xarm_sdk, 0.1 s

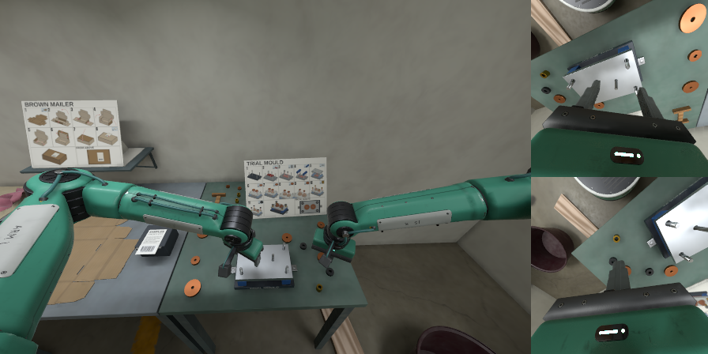R 442 -204 155, 0 -1 -100, 42 91 -1, 0. L 456 56 169, 16 -4 -99, 50 87 5, 70. Base. Camera 143 -2 719, 81 -1 -59, -1 -100 0
right.set_servo_cartesian([442.3, -203.7, 155.3, -179.6, 0.3, 154.9])
right.set_gripper_position(0)
left.set_servo_cartesian([455.8, 56.3, 169.3, 177.2, 9.2, 149.7])
left.set_gripper_position(540)
base.move(0.0, 0.0, 0.0)

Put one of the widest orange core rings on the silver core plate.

right.set_servo_cartesian([442.5, -203.3, 155.2, -179.5, 0.3, 154.9])
left.set_servo_cartesian([485.5, 88.3, 161.5, 177.2, 8.1, 149.7])
left.set_gripper_position(571)
base.move(-0.1, 0.2, 0.0)
